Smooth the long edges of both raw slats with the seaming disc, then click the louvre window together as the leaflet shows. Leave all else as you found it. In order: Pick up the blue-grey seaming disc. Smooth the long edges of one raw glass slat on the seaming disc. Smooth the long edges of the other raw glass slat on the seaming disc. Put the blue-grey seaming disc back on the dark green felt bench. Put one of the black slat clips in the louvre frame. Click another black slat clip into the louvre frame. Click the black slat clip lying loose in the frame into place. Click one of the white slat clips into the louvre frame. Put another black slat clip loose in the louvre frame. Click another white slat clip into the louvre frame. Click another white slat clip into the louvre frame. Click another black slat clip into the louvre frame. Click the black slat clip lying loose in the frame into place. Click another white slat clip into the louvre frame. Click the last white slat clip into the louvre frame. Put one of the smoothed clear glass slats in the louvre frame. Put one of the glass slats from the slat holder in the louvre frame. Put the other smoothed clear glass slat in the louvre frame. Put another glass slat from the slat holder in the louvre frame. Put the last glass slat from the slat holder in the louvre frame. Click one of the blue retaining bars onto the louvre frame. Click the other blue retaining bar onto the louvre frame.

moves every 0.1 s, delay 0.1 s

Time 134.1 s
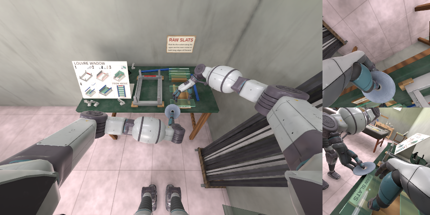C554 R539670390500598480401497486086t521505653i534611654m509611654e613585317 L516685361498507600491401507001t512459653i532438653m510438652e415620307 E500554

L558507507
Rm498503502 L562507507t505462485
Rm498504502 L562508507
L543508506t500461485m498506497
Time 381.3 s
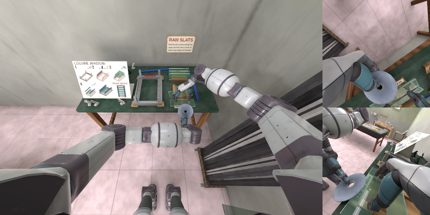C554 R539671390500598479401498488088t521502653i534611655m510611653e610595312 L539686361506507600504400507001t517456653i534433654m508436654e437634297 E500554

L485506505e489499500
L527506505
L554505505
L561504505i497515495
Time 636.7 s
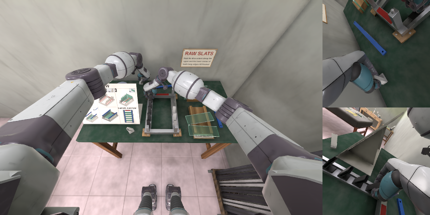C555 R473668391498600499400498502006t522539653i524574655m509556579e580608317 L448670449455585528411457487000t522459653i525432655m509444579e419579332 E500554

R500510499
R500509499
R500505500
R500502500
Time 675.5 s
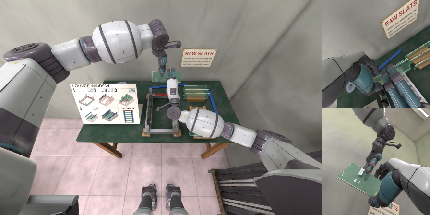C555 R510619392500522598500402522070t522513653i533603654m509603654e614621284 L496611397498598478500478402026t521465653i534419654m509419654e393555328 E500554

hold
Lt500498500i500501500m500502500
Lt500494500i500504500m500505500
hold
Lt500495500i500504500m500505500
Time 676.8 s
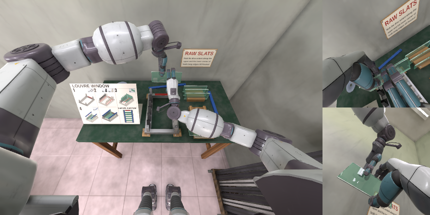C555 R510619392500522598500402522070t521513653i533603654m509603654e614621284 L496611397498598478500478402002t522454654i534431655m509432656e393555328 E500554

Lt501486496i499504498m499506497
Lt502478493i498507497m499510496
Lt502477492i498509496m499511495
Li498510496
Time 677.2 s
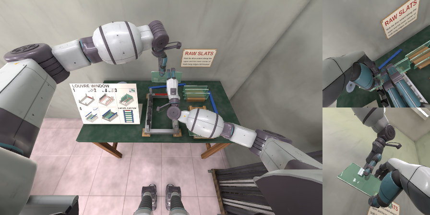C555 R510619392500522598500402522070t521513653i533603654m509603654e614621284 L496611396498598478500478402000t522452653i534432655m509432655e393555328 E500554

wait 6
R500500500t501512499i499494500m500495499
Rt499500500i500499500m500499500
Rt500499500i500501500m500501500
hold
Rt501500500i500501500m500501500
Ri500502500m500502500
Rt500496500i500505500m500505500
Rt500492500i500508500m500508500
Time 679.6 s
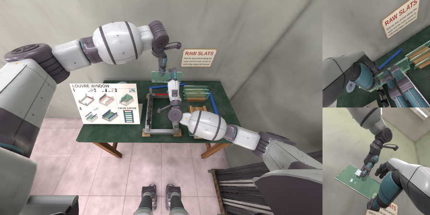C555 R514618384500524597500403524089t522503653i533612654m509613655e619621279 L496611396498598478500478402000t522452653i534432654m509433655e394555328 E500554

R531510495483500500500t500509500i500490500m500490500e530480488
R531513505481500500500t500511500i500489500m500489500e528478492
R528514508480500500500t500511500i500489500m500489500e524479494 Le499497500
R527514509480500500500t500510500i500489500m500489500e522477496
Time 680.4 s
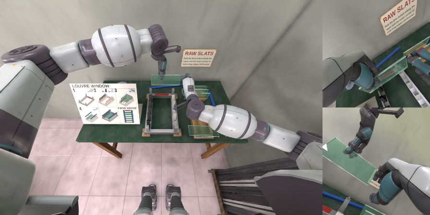C555 R535630387499566575500425566042t521525653i533586655m509587655e637605274 L495615390498597476500476403000t522452653i534431655m509434654e391556327 E500554

R527512511480500500500t500511500i500495500m500495500 L492523458495499499500
R528517510480500500500t500510500i500495500m500495500 L493526457494499500500
R528515511480500500500t500504499m500497499 L494525458494500500500e486513490
R528514511480500501500i500499500m500498500 L493524459494500500500i497512495m499508496e486511489
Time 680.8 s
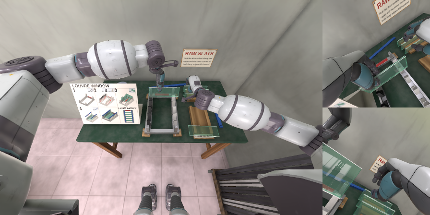C555 R547637391500584554500446584020t521537654i534578655m509578655e643595276 L492625372499595469501470405000t522452653i534431655m509434654e385562322 E500554

R527514511480500501500t500502500i500499500m500499500 L493525458494500500500e487513488
R528515511480500500500t500506499i500497499m500498499 L493525458494500499500e488514488
R528516511480500500500t500499500i500499500m500499500 L493527460494500499500
R526518511480500501500t500499500 L494531463494500500500
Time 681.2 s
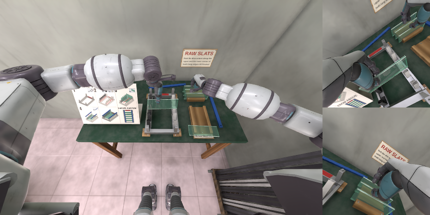C555 R559645395500597525500475597014t521541653i534575654m509576654e646584280 L489638353500592462501462408000t522452653i534431655m509434654e378569317 E500554

R525520511481500501500t500504499i500498499m500498499 L497526472496500500500
R523526510482500500500t500500501i500501500m500501500 L499513486
R517525507486500500500t500501500i500499500m500499500e494495513
R508514504t500503499i500498500m500498500
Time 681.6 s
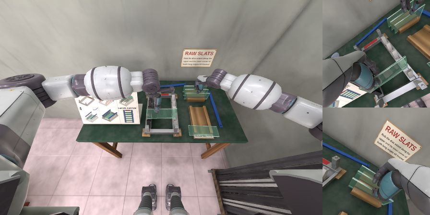C555 R568655398500600501500499600015t521540653i534575654m509576654e644581285 L488644345500591459501459409000t522452653i534431654m509434654e376573314 E500554

R503503501498500500500t500499500i500501500m500501500
Rt500498501
R500499499
hold
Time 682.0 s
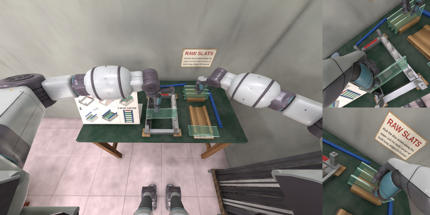C555 R569656398500600499499501600016t521540653i534576654m509576654e644580286 L488644346500591459501459409000t522452653i534431655m509434654e377573314 E500554

R500502500
R501507502500501500500 L500504499499504496500
R501513503500502500500 L500507497499508493500
R500518502 L499509496500507494500
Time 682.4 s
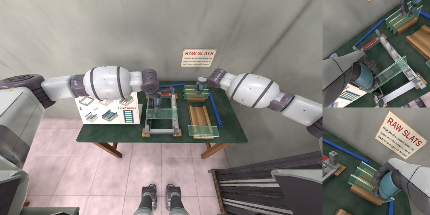C555 R569659398500600499501501600017t521539653i534576654m509577654e643582286 L488646345501591458494458409000t522452653i534431655m509434654e374574312 E500554

R499518500 L499507496500503497500
R500513499m500500501 L500507497
L501508497
R502504502m500505503
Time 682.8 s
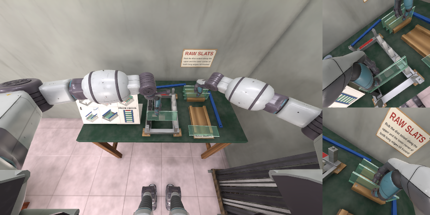C555 R569663398500600500501500600014t521539654i534576654m509571653e642584286 L489649344502591458491458410000t522452653i534431655m509434654e373577311 E500554

Rm500507503
Rm500508503
R502502502m501510503
Rt500503500m501503502 L500501500
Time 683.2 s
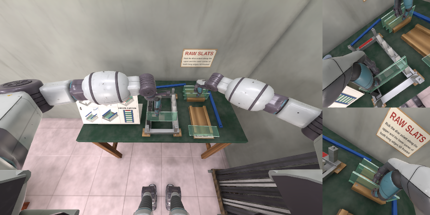C555 R569663398500600500501500600014t521539654i534576654m509571653e642584286 L489649343502591458491458410000t522452653i534431654m509434654e373577311 E500554

Rt500506499i500496500m500498501 L500508497e500501500
Rt500506500m500497501 L500516494499500500500e500505498
Rt500505500m500496501 L500521492498500500500e501509497
Rt500504500i500496500m500502500 L501519493e501509497
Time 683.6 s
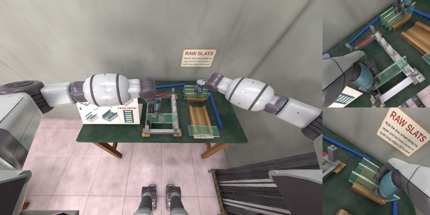C555 R569664398500600500501500600006t521544654i534573654m509567654e642584286 L488655341502590457491457410000t522452653i534431654m509434654e373579309 E500554

Rt500500499i500496500 L501513494
Ri500496500 L500508496
Ri500496500m500502501 L500505498
Ri500496500 L500504499
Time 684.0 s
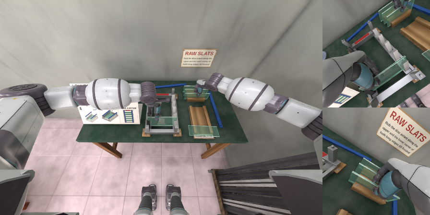C555 R569664398500600500501500600004t521544653i534569654m509568653e642584286 L489659339502590456491457410000t522452653i534431654m509434654e374580309 E500554

Rt500503499i500499499m500501500 L500503499
Rt501511497i499497498m500497498 L500502500
Rt502519494i498494497m500494497 Lt500478492m500507497
Rt502520493i498492497m499493497 L501498501
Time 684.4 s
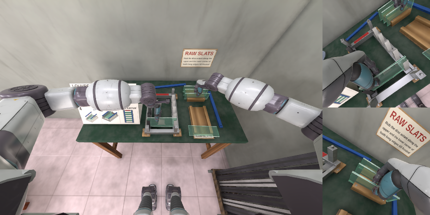C555 R569664398500600500501500600000t521546652i533567654m509567653e642584286 L489660339502590456491457410000t522452653i534431654m509434654e374581309 E500554

hold
Rt502518494i498491497m499492497
hold
hold
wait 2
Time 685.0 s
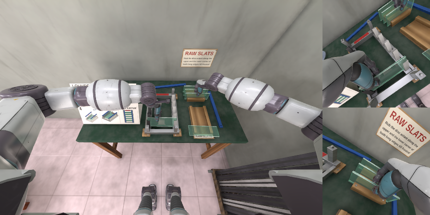C555 R569664398500600500501500600000t521547653i533567654m509567654e642584286 L489660339502590456491457410000t522452653i534431654m510433655e374581309 E500554

R500491500 Lt500489496i499506498m499504498
R499481500 Lt499500500i500501500m500501500
R492467497498500500500 Lt500501500i500499500m500499500
R481462491495500500500e499485510 L500498501
R467467485493500500500e493488516 L500488505t500500499i500499500m500499500
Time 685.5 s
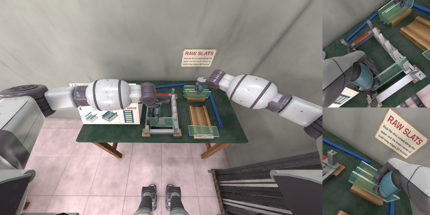C555 R568657398500600499501501600000t521547653i533567654m509567654e643582286 L489660339502590456491457410002t521455654i534431655m510433655e374581308 E500554

R456478481492500500500e487496520 L497475510t500498500i500501500m500501500
R450489477490500500500e482503522 L483466510499499500500t500502500i500497500m500497500
R449493476490500500500e479506524 L467463506499498501500t500506500i500493500m500492500
R448492477491499500500e477505525 L455462503500498502500t500509500i500490500m500489500
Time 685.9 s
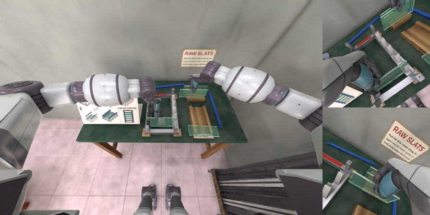C555 R553647390500599488502512599000t521547653i533567654m509567654e639580293 L486652342502590456491456410003t522454654i534430655m510432655e371576309 E500554

R447494475491499500500e475507525 L450465498500498502500t500509500i500491500m500490500
R448494476491500500500e472507526 L449467497500498502500i500495500
R449494477491500500500e470507526 L449466498
R449495477491500500500e468507526 L450468498500499502500m499499500
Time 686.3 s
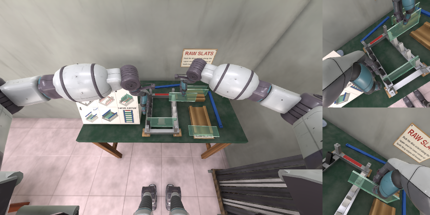C555 R530644379500597475501525597000t521547653i533567654m509567654e626583305 L465635341502590457495457410025t521465654i534419655m510419655e353563295 E500554

R449496476491500500500m499492495e466507525 L450468498500498502500
R450495476491500500500e465507524 L450467498500498502500
R451494477491500500500e464507523 L450466498500498502500
R455502475492499500500e466510518 L450468497500498502500
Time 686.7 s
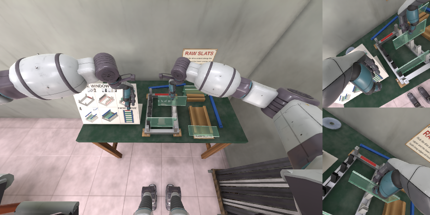C555 R510642368500593464502536593000t521547653i533567654m508567653e612586314 L444621340501591458498458409026t521465654i534418655m509419655e341554280 E500554

R462508476493499500500e471511513 L453470498500498502500
R477508484 L470480499
R492503494498500500500 L489492500
hold
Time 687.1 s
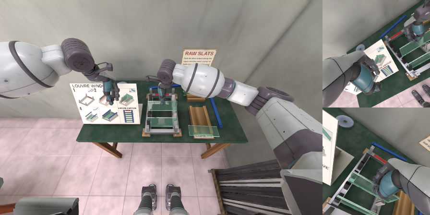C555 R497644360500590457501543590000t521547652i533567654m508567653e605589318 L429612339501591458501458409026t521465654i534418655m509419655e336549270 E500554

hold
L501500500
hold
hold
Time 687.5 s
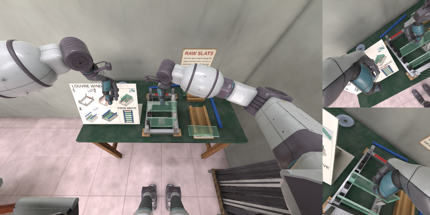C555 R497645360500590456501544590000t521547652i533567654m508567653e604589317 L429611339500591458501458409026t521465654i534418655m509419655e335549269 E500554

R499499500 L499500499
hold
R500500500
hold
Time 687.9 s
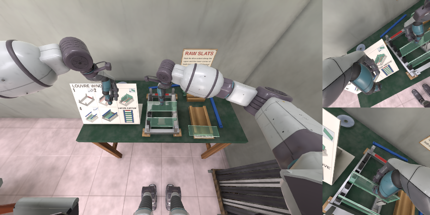C555 R497644360500590456501544590000t521547652i533567654m508567653e604589317 L429611339500591458501458409026t521465654i534418655m509419655e335549269 E500554

hold
R500503496503500501500
R500507493505500502500
R500510492504500502500 L500500499
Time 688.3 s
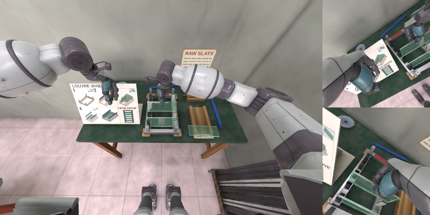C555 R497645359500591459500541591000t521547652i533567654m508567653e605590317 L429611339500591458501458409026t521465654i534418655m509419655e335549269 E500554

R500508495
R500507496
R500507497
Rt501517494i499492497
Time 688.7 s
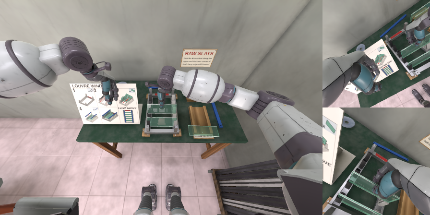C555 R497649357498592461500539592000t521547652i533567654m508567653e607593314 L429611339500591458501458409026t521465654i534418655m509419655e335549269 E500554

hold
R500499500
hold
hold
hold
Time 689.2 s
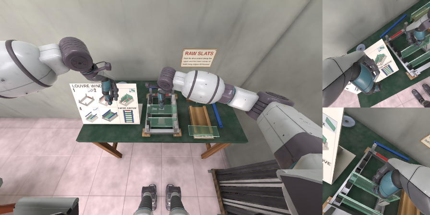C555 R497650356498592461500539592000t521547652i534567654m508567653e607593314 L429611339500591458501458409026t521465654i534418655m509419655e335549269 E500554

hold
R500500501
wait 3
R500507496
R500515492501500500500
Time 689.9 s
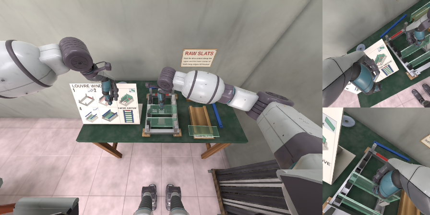C555 R497650357498592461500539592000t521547652i534567654m508567653e607593314 L429611339500591458501458409026t521465654i534418655m509419655e335549269 E500554

R501521489
R501519490501500501500
R501516492
R500511494
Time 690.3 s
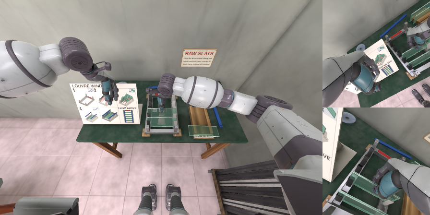C555 R497657353498592462500538592000t521547652i534567654m508567653e608597311 L429611339500591458501458409026t521465654i534418655m509419655e335549269 E500554

R500506497
R499504498e500499500
hold
R500499500
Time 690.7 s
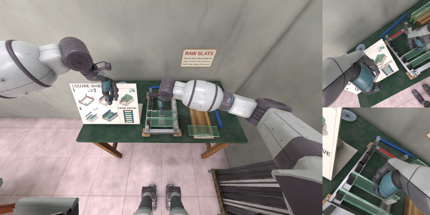C555 R497661352498592462500538592000t521547652i534567654m508567653e608598310 L429611339500591458501458409026t521465654i534418655m509419655e335549269 E500554

R500499500
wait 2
Rt500509497i499496498m500496498
Rt500501500i500499500m500499500
Rt500499500i500501500m500501500
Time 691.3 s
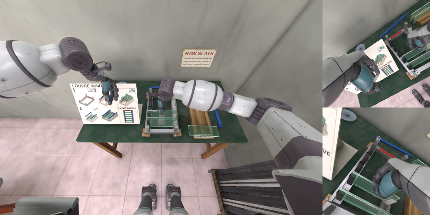C555 R497660352498592462500538592002t521546653i534568655m508568654e608598310 L429612339500591458501458409026t521465654i534418655m509419655e335549269 E500554

hold
Rt500499499i500501499m500501499
Rt500499500i500501500
Rt500496500i500504500m500504500
hold
Rt500498500
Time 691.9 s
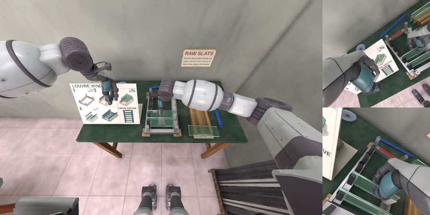C555 R497660352498592462500538592008t521543653i534571654m508572653e608598310 L429612339500591458501458409026t521465654i534418655m509419655e335549269 E500554

Ri500503500
Rt501499500m500501500
Rm501502501
R500493503t500499501
R500482508
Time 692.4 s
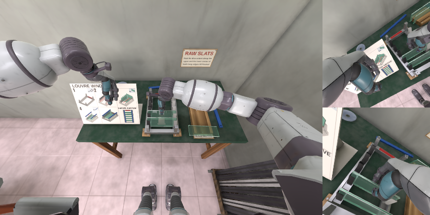C555 R497660352498592462500538592014t521541653i534575654m509575654e608597311 L429612339500591458501458409026t521465654i534418655m509419655e335549269 E500554

R510473507502500500500t500496500i500505500m500505500
R528471497504501499500t500492500i500508500m500508500
R543476485505501499500t500489500i500510500m500510500e542481479
R550481479506501500500t500489500i500511500m500511500e549481471
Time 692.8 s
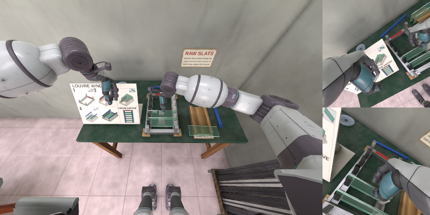C555 R504650353498594465501535594026t521535653i534581654m509581654e618591307 L429612339500591458501458409026t521465654i534418655m509419655e336549269 E500554

R552487476507500500500t500489500i500511500m500511500e550483464
R552492475506500499500t500489500i500511500m500511500e549485459
R551495475506501499500t500489500i500511500m500511500e547482456
R551497476506501499500t500489500i500511500m500511500e545479452
